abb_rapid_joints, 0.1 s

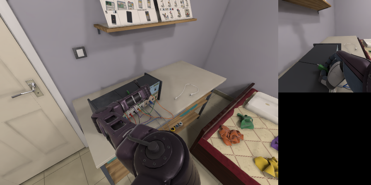R joints 62 18 103 89 -14 -47 0, 339 -683 1002, 68 -32 -66, -42 -91 0, 0, tips 15 30 91, 16 45 91, 5 38 52, -8 36 47, -18 35 42. Torso joints 769. Base. Head -66 39. Camera 85 -81 1501, 31 -71 -63, -92 -40 0
MoveAbsJ [61.7,17.6,102.5,89.2,-14.1,-47.4,0.2], vmax, fine, tool0;
g_MoveTo 0.0;
Set_thumb [15.1,29.7,90.6];
Set_index [16.1,45.1,91.4];
Set_middle [5.4,37.7,52.4];
Set_ring [-8.1,35.6,47.1];
Set_little [-18.4,35.4,42.4];
Set_torso [768.7];
Set_base [0.0,0.0,0.0];
Set_head [-66.4,39.0];

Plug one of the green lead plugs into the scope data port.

MoveAbsJ [59.9,17.1,103.3,90.2,-8.4,-48.5,-0.5], vmax, fine, tool0;
Set_thumb [17.1,49.0,78.2];
Set_index [19.3,27.6,78.7];
Set_middle [5.4,37.7,52.3];
Set_ring [-8.2,35.7,47.0];
Set_little [-18.0,34.9,42.7];
Set_base [0.0,-0.2,0.0];
